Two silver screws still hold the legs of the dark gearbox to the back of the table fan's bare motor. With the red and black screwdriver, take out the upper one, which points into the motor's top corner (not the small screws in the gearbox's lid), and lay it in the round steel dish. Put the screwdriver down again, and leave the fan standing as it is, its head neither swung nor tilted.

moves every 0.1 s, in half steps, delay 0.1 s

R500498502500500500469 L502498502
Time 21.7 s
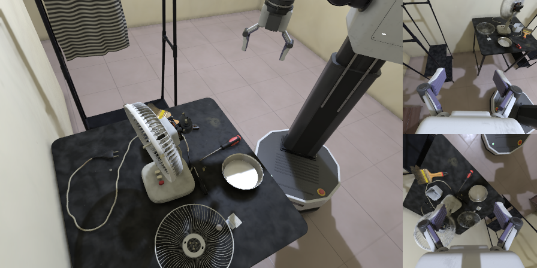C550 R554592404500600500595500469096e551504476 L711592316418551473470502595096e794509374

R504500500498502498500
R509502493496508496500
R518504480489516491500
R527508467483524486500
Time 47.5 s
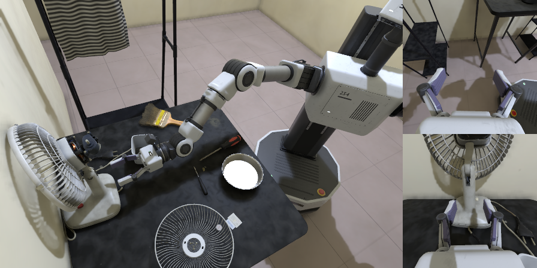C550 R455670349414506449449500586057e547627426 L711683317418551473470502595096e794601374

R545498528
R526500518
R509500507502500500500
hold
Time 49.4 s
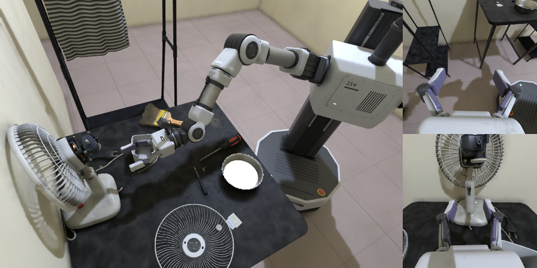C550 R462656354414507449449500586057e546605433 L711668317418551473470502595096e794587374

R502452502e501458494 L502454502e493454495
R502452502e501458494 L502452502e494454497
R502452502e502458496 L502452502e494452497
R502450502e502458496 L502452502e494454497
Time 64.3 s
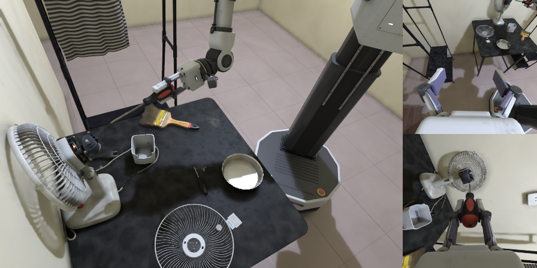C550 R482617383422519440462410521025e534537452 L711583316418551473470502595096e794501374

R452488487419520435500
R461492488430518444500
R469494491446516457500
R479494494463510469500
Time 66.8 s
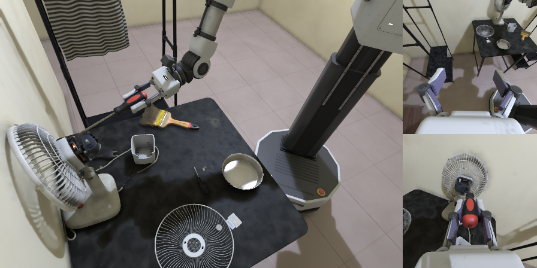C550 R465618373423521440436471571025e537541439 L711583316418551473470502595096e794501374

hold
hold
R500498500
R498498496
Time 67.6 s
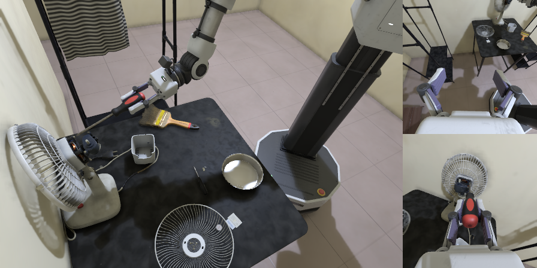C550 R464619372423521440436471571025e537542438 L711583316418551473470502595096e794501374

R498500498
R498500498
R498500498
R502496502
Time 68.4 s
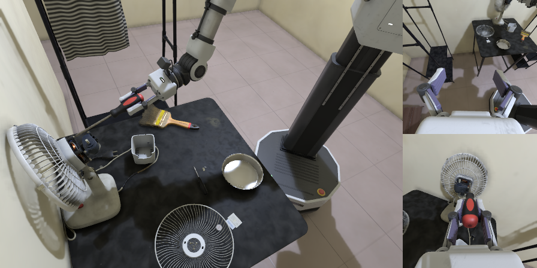C550 R463619372423521440437471572025e537543437 L711583316418551473470502595096e794501374

hold
hold
R500498500
R496498498
R496498496
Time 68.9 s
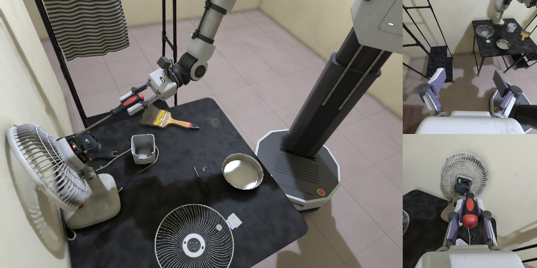C550 R463619372423521440436471572025e537543437 L711583317418551473470502595096e794501374

hold
R496500496
R494500497504498504500
R494500497515496513500
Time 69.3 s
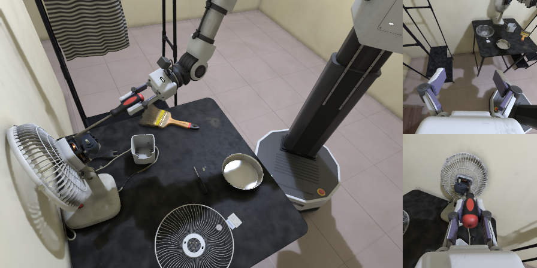C550 R463619372423521440437471572025e538543436 L711583317418551473470502595096e794501374

R494500499526494520500
R494500499530492523500
R494500499531492525500
R494500499531492525500
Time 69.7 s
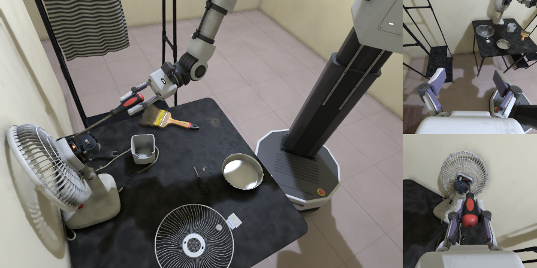C550 R463619372423521440438451562025e538543436 L711583316418551473470502595096e794501374

R494500497533492525500
R494498497533490525500
R494500497533490525500
R494500497533490525500
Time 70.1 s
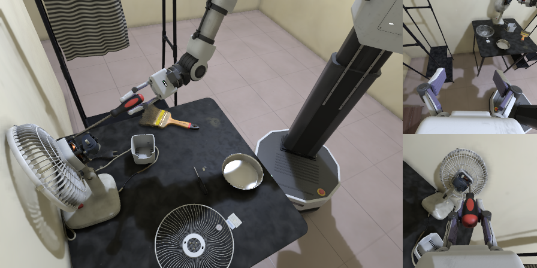C550 R463619372423521440446430546025e538543436 L711583317418551473470502595096e793501373

R494500497531492525500
R494500497530492523500
R494500497530492523500
R494500499531490525500
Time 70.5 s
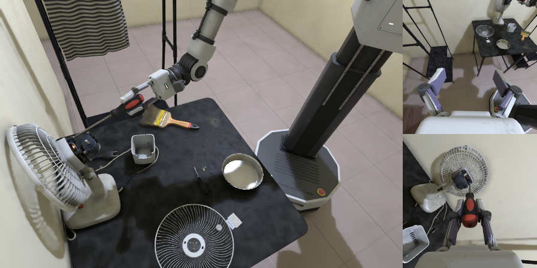C550 R463619372422521440457414526025e538543436 L711583317418551473470502595096e793501373

R494500499531490525500
R494498497531490525500
R494498497532492523500
R496498496532492523500
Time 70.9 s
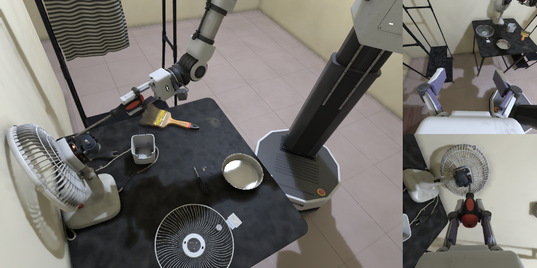C550 R463619372423521440472404504025e538544436 L711583317418551473470502595096e794501373

R494500497531492525500
R494500497531490525500
R494500497530490523500
R494500499530492523500
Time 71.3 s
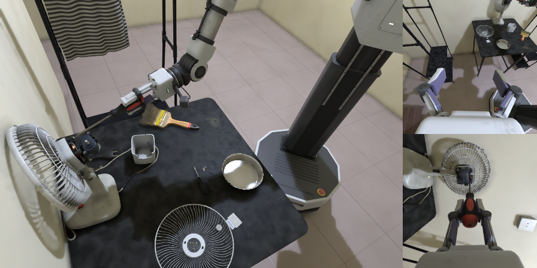C550 R463619372423520440489402482025e538544436 L711583316418551473470502595096e794501374

R494500501531492525500
R494500499533492525500
R494500499532492523500
R494500497530492523500
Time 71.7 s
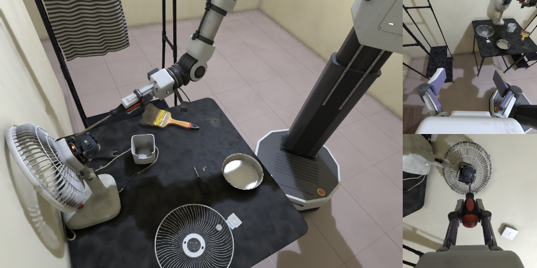C550 R463619372423520440507408461025e538544436 L711583317418551473470502595096e794501374

R494500497530492523500
R496500496533492525500
R494500499533492525500
R494500499531492525500
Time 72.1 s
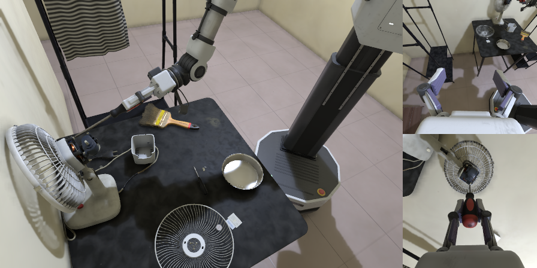C550 R463619372423520440524421443025e538544436 L711583317418551473470502595096e794501373

R494500499530492523500
R494500497532492523500
R494500497532492523500
R494500497533492525500
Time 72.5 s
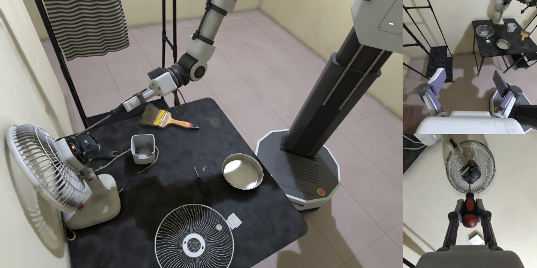C550 R463619372423520440539440430025e538544436 L711583317418551473470502595096e794501374

R494500499530492523500
R494500499530492523500
R494500497530492523500
R494500497531492525500
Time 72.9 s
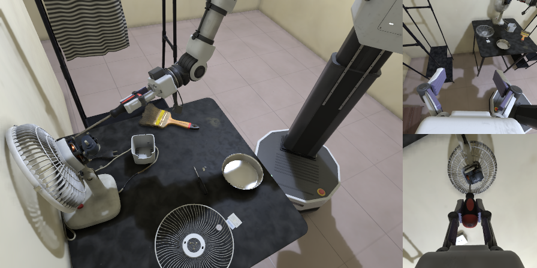C550 R463619372423520439551463422025e538544436 L711583316418551473470502595096e793501373

R494500497533492525500
R494500499532492523500
R494500499530492523500
R494502499530492523500
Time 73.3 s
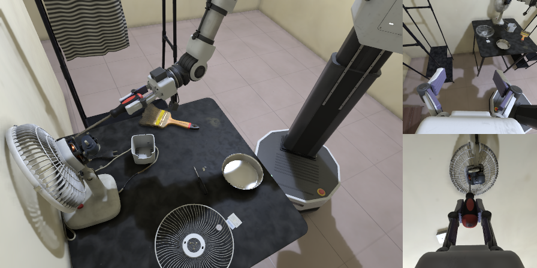C550 R463619372423520440560490420025e538544436 L711583317418551473470502595096e794501373

R494500497533492525500
R494500497533492525500
R494500497532492523500
R494500499530492523500
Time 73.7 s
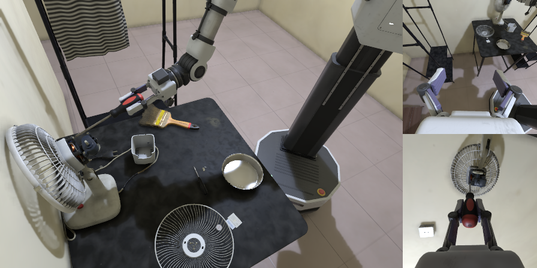C550 R463619372423520439564517425025e538544436 L711583317418551473470502595096e794501373

R494500499530492523500
R494502499530492523500
R494500497533492525500
R494500497533492525500
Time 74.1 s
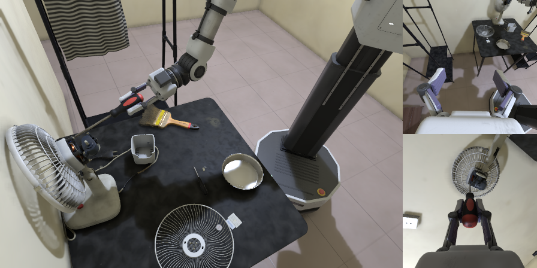C550 R463619372423520439563543435025e538544436 L711583317418551473470502595096e793501373

R496500498526492520500
R496500498515496511500
hold
hold
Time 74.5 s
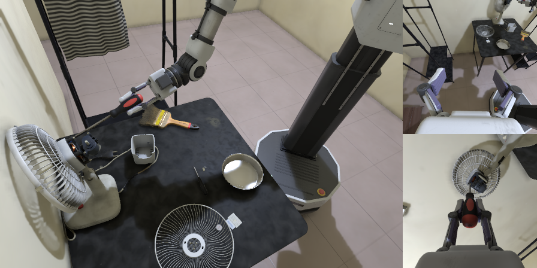C550 R463619372423521440559559445025e538544436 L711583317418551473470502595096e794501374

hold
R507498505
R511496511
R509494509
hold
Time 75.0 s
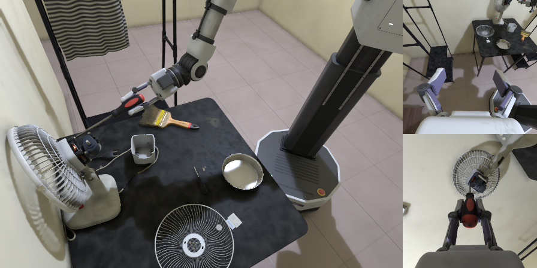C550 R464619372423521440559559445025e537543437 L711583316418551473470502595096e794501374

hold
hold
hold
hold
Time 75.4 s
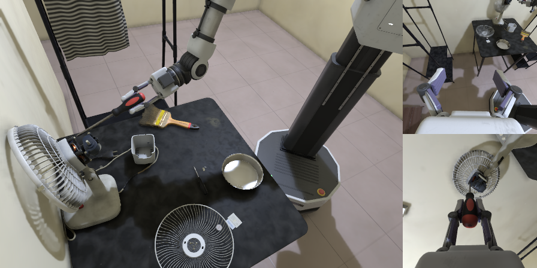C550 R464619373423521440559559445025e537542438 L711583317418551473470502595096e794501374

hold
R502496504467508475500
R503496506433516450500
R503496506417522436500
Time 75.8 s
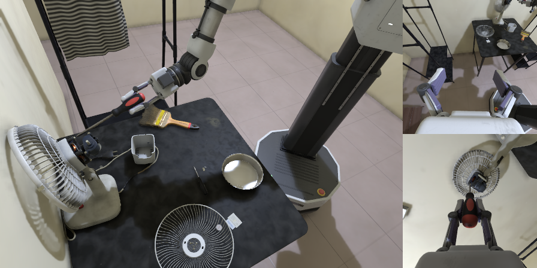C550 R464619373423521440561551440025e537542438 L711583316418551473470502595096e794501374

R502496504417522434500
R502496502415522434500
R502496502415522434500
R502496502415522434500
